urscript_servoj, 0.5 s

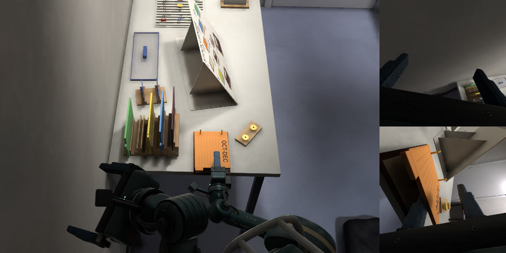R joints -3 24 -7 129 -52 -88 -30, 409 -432 55, 50 -85 -15, 8 -13 99, 49. L joints 162 10 -94 50 100 -99 54, 411 91 651, 85 4 -52, 16 -97 17, 110. Torso joints 266. Base. Camera 99 300 1331, 29 -51 -81, -86 -51 1
servoj([-0.0607, 0.4231, -0.1243, 2.2524, -0.9037, -1.5392, -0.5260]) # right
rq_move(142) # right
servoj([2.8340, 0.1661, -1.6477, 0.8689, 1.7468, -1.7262, 0.9348]) # left
rq_move(0) # left
set_torso([0.266])
set_base([0.000, 0.000, 0.0000])

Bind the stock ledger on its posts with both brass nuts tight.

servoj([-0.0681, 0.4135, -0.1414, 2.2678, -0.9252, -1.5515, -0.5292]) # right
rq_move(106) # right
servoj([2.8343, 0.1669, -1.6476, 0.8698, 1.7469, -1.7263, 0.9351]) # left
set_base([0.000, 0.000, 0.0002])
